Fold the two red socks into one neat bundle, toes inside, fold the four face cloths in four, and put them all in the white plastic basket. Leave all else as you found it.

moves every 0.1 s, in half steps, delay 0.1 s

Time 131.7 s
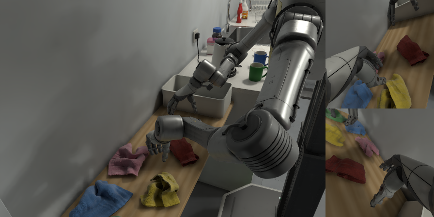C533 R514670500500600500402500482104t509490633i524613635m507613635r489613631e590630575 L488668431500600500547500412035t514475634i525424635m507424635r489424632e543581342

R493516439500488500500e467502461
R491516438500486500500
R490518440499486502500
R492522441497488501500
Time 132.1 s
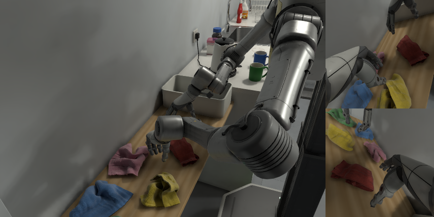C533 R511674487500600501404500473104t509490633i524613635m507613635r489613631e583630566 L488668431500600500547500412035t514475634i525424635m507424635r489424632e543581342

R494524449497490501500
R496526457500490500500
R497530469
R495532479499496502500
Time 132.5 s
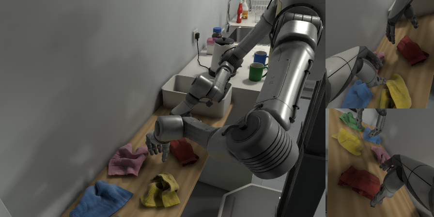C533 R509679476500600501406501466104t509490633i524613635m507613635r489613631e581631559 L488668431500600500547500412035t514475634i525424635m507424635r489424632e543581342

R498538487e501504485
R501540494
R503536499
R503526499
